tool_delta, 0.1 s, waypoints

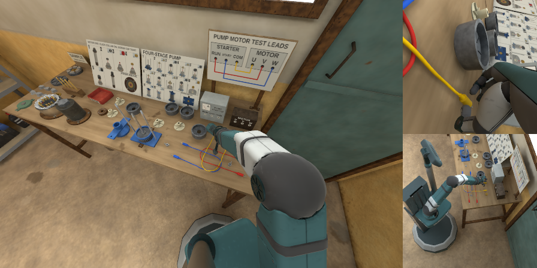R 89 659 454, 39 84 38, -70 0 71, 14, tips 17 26 106, 17 67 107, 6 43 74. Base. Head 70 56. Camera 667, 0 83 56, 100 0 0

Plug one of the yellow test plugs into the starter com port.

R501500502500501501501t499500500i500500501m500500500 B500500500 E496499
